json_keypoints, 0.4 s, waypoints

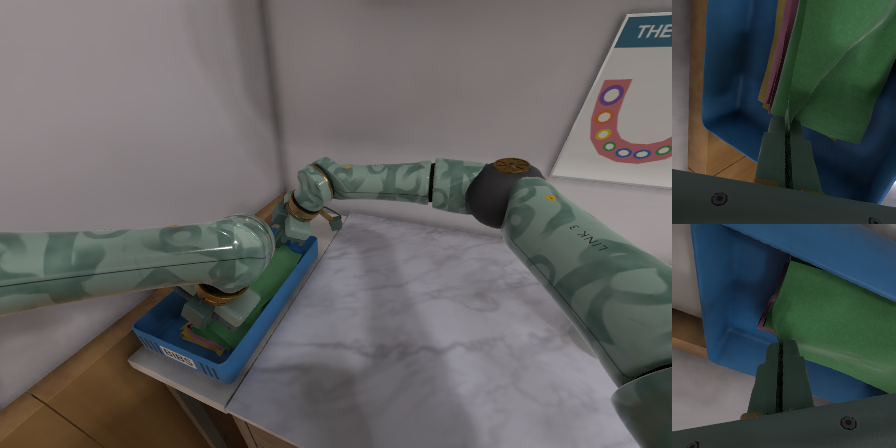R 720 -113 75, 41 41 -81, -91 25 -34, 2. L 563 48 71, 38 38 -84, -60 -59 -54, 2. Base. Head -25 32. Camera 227 -38 425, 77 -36 -53, -42 -91 0
{"right": {"points": [670.6, -161.6, 173.3, 730.0, -115.5, 79.2, 710.2, -110.1, 71.8]}, "left": {"points": [516.7, 2.7, 172.5, 556.2, 41.5, 65.5, 569.3, 54.5, 77.3]}, "base": [0.0, 0.0, 0.000], "head": [-0.437, 0.558]}

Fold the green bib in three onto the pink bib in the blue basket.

{"right": {"points": [697.7, -134.9, 162.0, 750.9, -95.5, 61.2, 729.3, -90.3, 54.5]}, "left": {"points": [542.6, 30.3, 160.8, 574.9, 61.0, 48.7, 589.7, 75.7, 59.5]}}
